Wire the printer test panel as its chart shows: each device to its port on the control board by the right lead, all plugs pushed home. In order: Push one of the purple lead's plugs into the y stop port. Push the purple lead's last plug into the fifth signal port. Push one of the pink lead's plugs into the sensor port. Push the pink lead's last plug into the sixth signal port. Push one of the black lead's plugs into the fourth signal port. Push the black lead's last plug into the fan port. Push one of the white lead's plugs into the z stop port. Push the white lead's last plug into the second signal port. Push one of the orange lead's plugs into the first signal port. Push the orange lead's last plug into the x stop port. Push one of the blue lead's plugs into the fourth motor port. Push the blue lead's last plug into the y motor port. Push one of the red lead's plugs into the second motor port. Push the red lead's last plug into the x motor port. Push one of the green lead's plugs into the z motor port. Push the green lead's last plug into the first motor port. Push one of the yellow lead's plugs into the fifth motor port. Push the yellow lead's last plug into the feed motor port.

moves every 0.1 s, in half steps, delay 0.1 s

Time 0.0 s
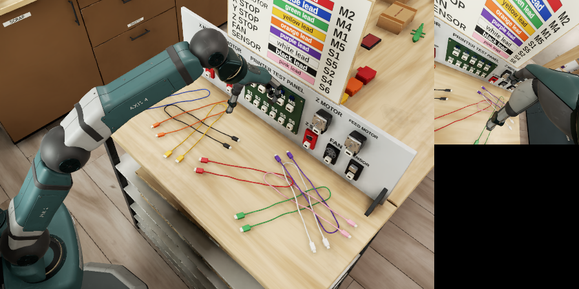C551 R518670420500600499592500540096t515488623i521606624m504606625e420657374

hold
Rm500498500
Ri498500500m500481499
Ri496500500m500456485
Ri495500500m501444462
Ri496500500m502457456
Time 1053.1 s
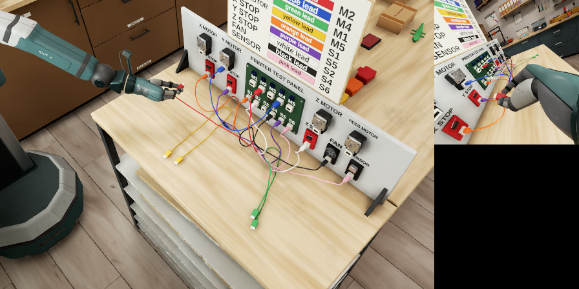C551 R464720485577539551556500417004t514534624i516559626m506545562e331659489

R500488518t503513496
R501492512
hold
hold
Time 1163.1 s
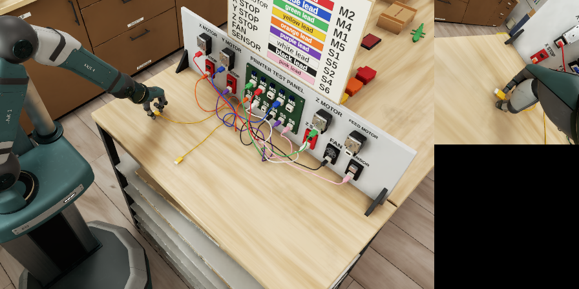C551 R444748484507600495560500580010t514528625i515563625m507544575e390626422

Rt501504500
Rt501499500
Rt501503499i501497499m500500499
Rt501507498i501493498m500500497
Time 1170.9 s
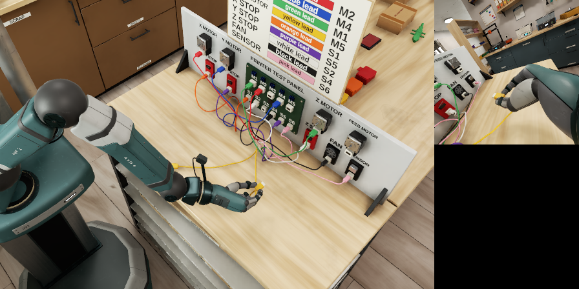C551 R526730393573539556561500421004t518532625i516556624m506545563e420639388

R579466468500504500500
R579464479
R580460483
R579460487
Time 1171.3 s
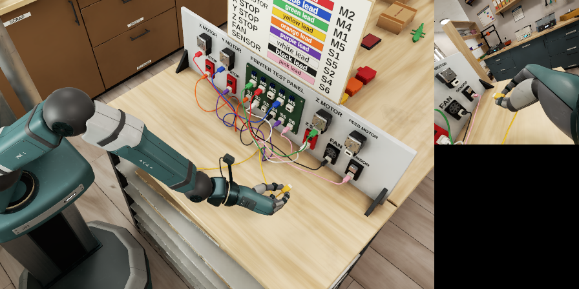C551 R543723388574539554559500419004t518531625i516556624m506545563e423642386

R572464493
R562470501
R549476508
R540478514500498498500
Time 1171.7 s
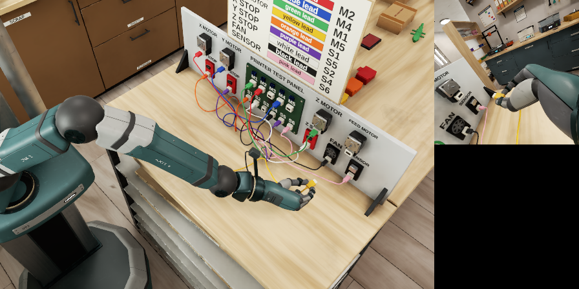C551 R558716388574539554559500419004t518531625i516556624m506545563e428648386

R535480519500496498500
R532482524500496500500i505475487
R529484522
R525486519500498500500
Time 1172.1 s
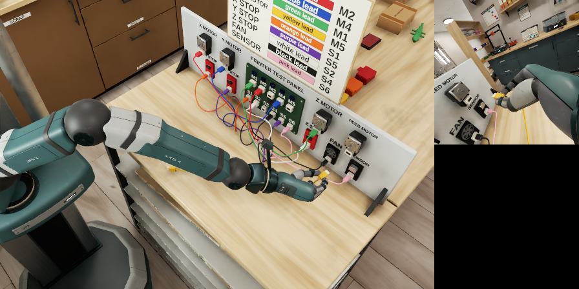C551 R565712392573539556561500421004t518531625i516556624m506545563e430652387

R515492511
hold
hold
hold
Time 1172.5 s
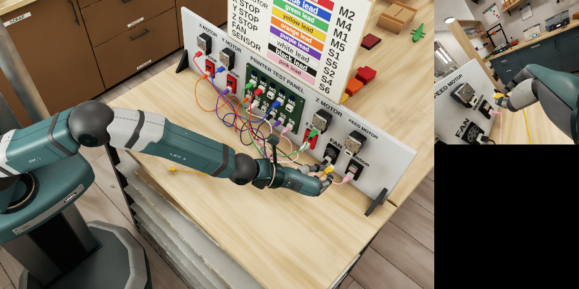C551 R568711394572539557562500421004t518531625i516556624m506545563e432654388

hold
hold
hold
Rt500523492
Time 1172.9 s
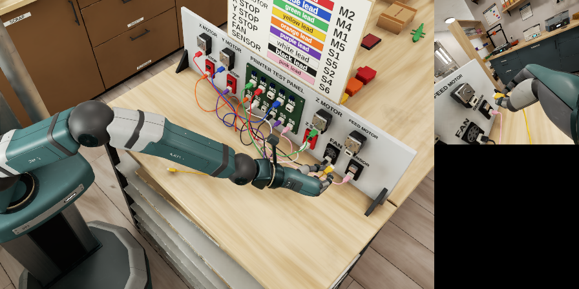C551 R568710394572539557562500421004t518531625i516556624m506545563e432654388

R500500500500500500500
hold
hold
hold
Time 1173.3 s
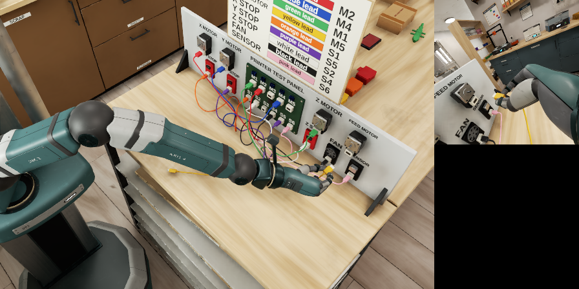C551 R568711394572539557562500421005t518531625i516555624m506545563e432654388

hold
hold
hold
hold
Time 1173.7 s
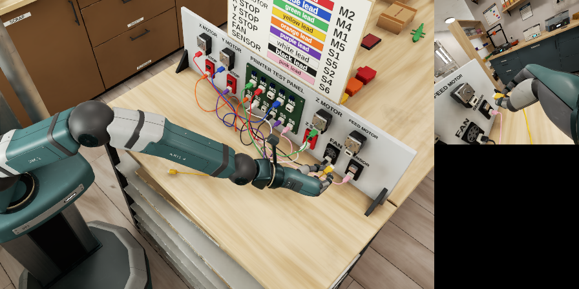C551 R568711394572539557562500421005t518531625i516555624m506545563e432654388

hold
hold
hold
hold
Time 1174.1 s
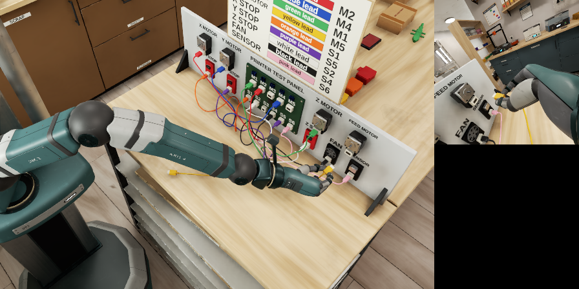C551 R568711394572539557562500421005t518531625i516555624m506545563e432654388

hold
Ri505475486
hold
hold
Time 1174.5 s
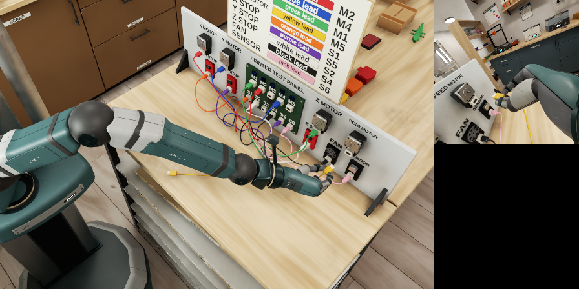C551 R568711394572539557562500421005t518530625i517555624m506545563e432654388

R512502510496498501500
R525504523493494504500t501526491i505477488
R538506535491492504500
R545506537491492504500
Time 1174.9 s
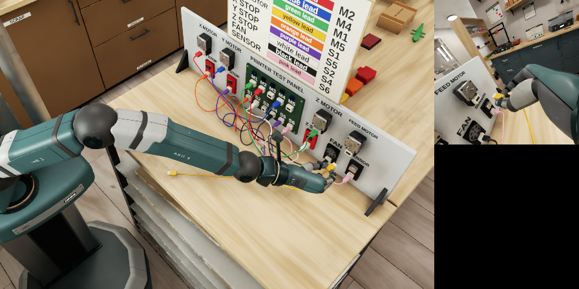C551 R571711398570542557564498423005t518530625i517554623m506545563e433657389

R537504531493494504500
R528502525495496503500
R520498518498496500500
R518498515
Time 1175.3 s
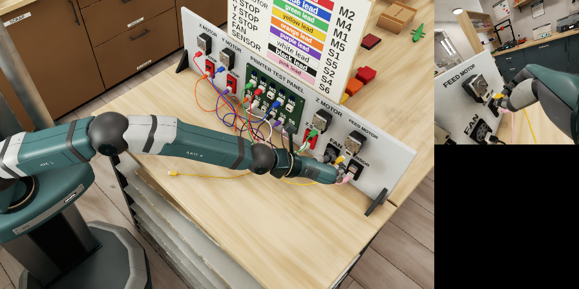C551 R578712404566547558567497426005t518530625i517554623m506545563e438666391

R510500508
hold
hold
hold
R507502503t500523493i504479490
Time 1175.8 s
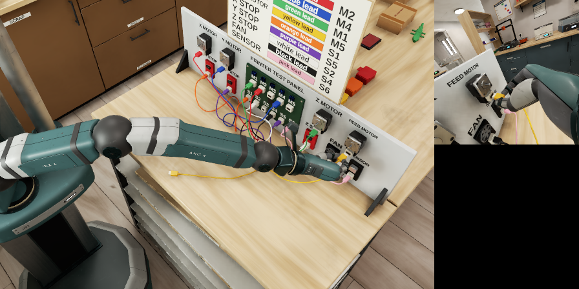C551 R580712406566547559568496427005t518530625i517554623m506545563e439670392

R510502506t500521493i503481491
R509502504t500520494i503483492
R505500503t500519494i502484492
R503500503500500500500t502518495i498484493
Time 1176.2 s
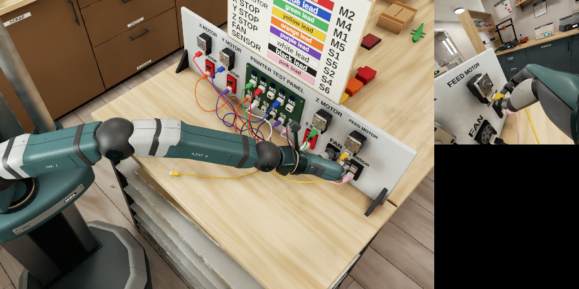C551 R581713407566547559568496427005t517530625i519554624m506545563e440672392

R503498505t506518495
Rt507518495i501486494
R504500501
Rt505518495
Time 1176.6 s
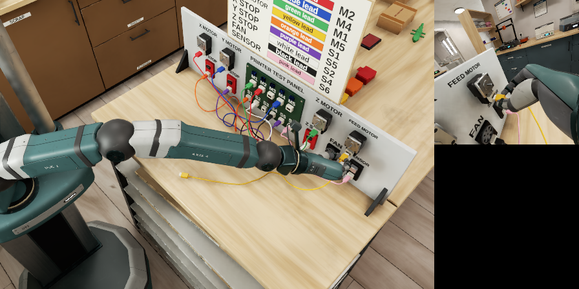C551 R582713407566547559568497427006t515529625i516554624m506545563e440673392

hold
Ri502487495
hold
hold
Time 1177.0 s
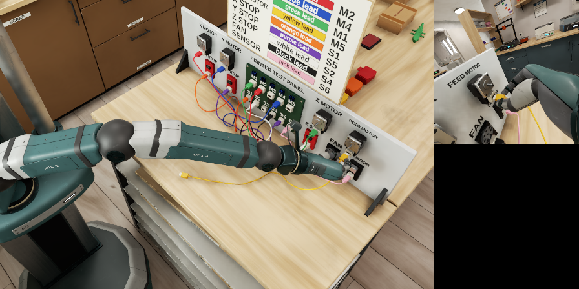C551 R582713407566547559568497427006t515529625i516555624m506545563e441674392

R502502502
R500502498
R499500496503502503500
R499500494507504505500
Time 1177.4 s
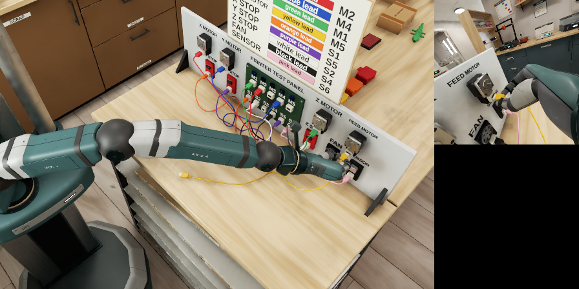C551 R582713407565547559568497427006t517530625i516555624m506545563e440673392

R499498496508504507500
R499498496505502505500
R500498498503502503500t502516495
hold
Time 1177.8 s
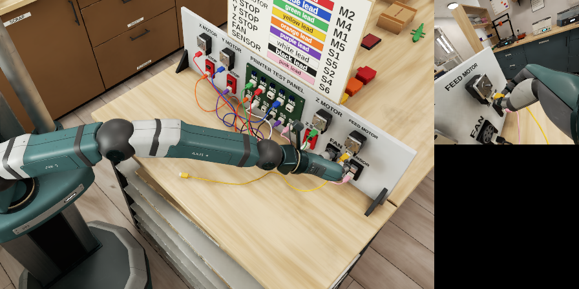C551 R581713406565547560567503426005t519530625i516556624m506545563e440673392

hold
Rt500515496
Rt499515496
Ri503485494
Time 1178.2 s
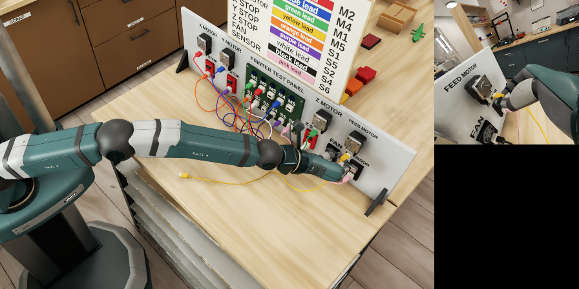C551 R581713406565547560567503426005t520530625i516556624m506545563e440673392

Rt499518494i503482492
R498498498496498501500t500524491i505477488
R497498497492498502500t500525491i505476488
R495498497492496500500t500526490i505475487
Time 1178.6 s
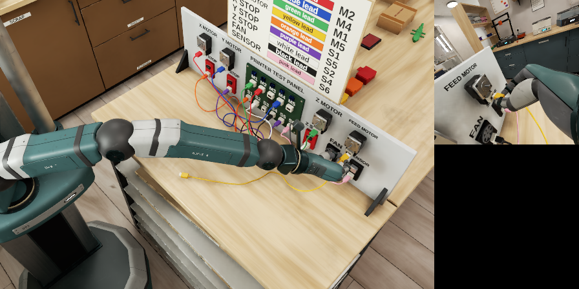C551 R581712406564548560567502426005t520531625i516555624m506545563e440673392

R493498497491496496500
R496498499492496493500
R498500500495498495500t500526491i505476488
R498500500497498497500
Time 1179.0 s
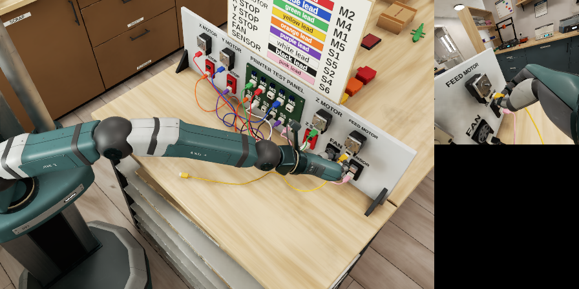C551 R580712405564550558569496428005t520531625i517555624m506545563e440671392

hold
Ri505475487
hold
hold
R502500502
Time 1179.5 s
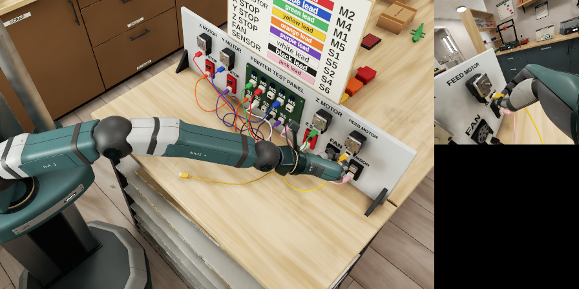C551 R580712406565550558569494428005t520530625i516555624m506545563e439670392

R503500503
R503500503498498498500
hold
R500498502
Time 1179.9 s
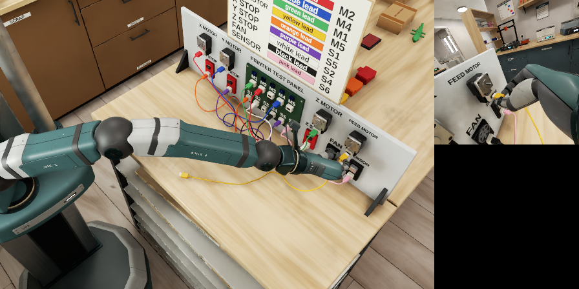C551 R581712406564550558570493428005t520530625i516555624m506545563e440671392

hold
R500500500
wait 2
Rt499526491
hold
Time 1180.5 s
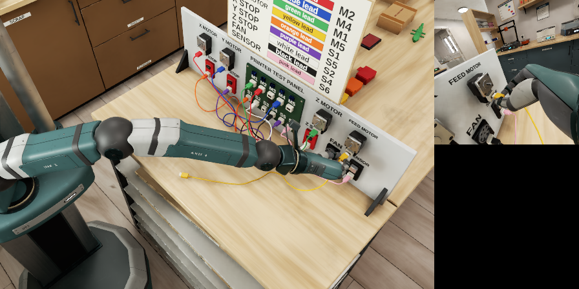C551 R581712406564550558570493428005t520530625i516555624m506545563e440671392

hold
R500500500500500498500
hold
R500500502498500498500
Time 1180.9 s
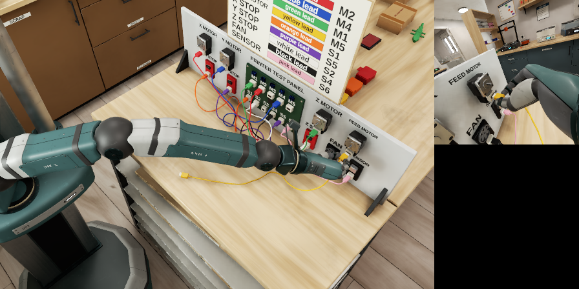C551 R581712406565550558570493429005t518530625i516555624m506545563e440671392

R500498502
R500498502
R500500502500500500500
R500500502i505474486
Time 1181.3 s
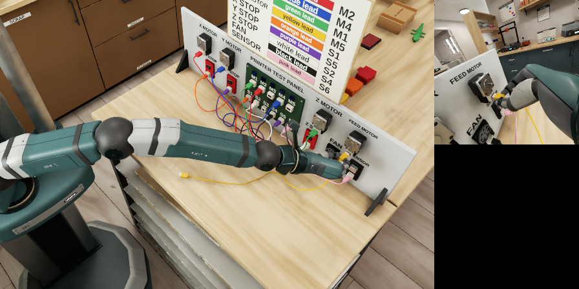C551 R581712407565550558570492429005t518530625i516555624m506545563e440672392

hold
Ri505476487
hold
hold
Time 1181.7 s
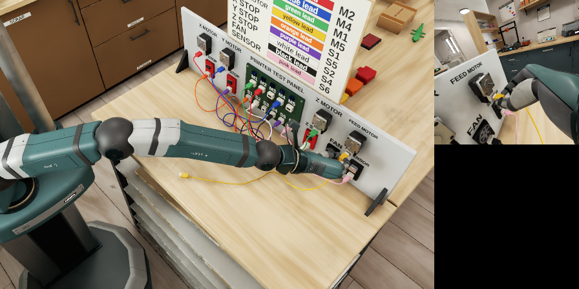C551 R581712407565550558570492429005t518530625i517554624m506545563e440672392

R502500502
hold
hold
hold
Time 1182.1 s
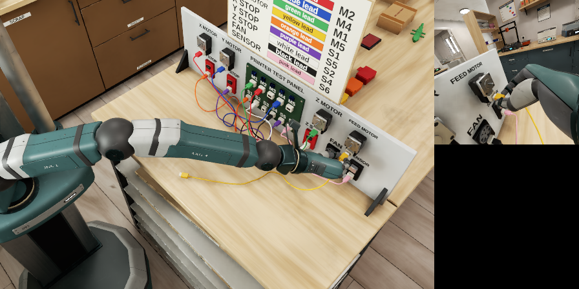C551 R581712407565550558570492429005t517530625i516554624m506545563e440672392

hold
hold
R502498500503502503500t502525491i505477488
R504498499505502505500t501524492i504478489
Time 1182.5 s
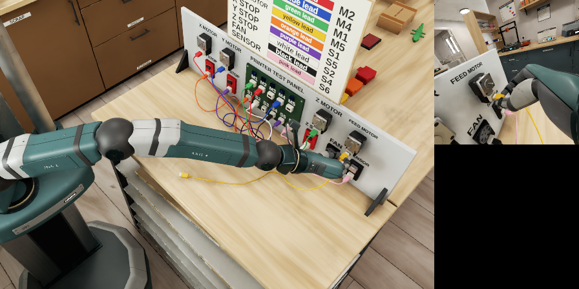C551 R581712407565550558570492429005t517530625i516554624m506545563e440672392

R504498499505502503500
R502500500503502503500t501523492i504479489
R502498502i503479490
R502498502502500502500
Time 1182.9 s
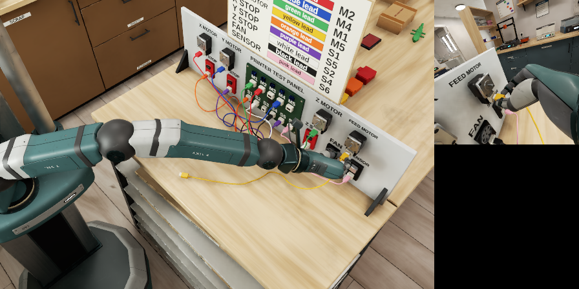C551 R582712407564550559569496428005t516530625i517554624m506545563e440673392

hold
Rt504523493i503480490
hold
hold
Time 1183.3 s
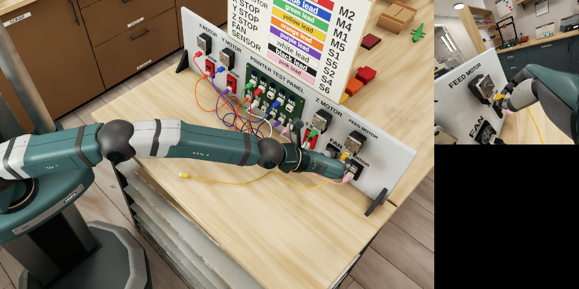C551 R582712407564550559569497428005t516530625i516554624m506545563e441674392

hold
R500500502505502503500
R500500502507502505500t504522493i504482491
R503500503508502507500i503482492
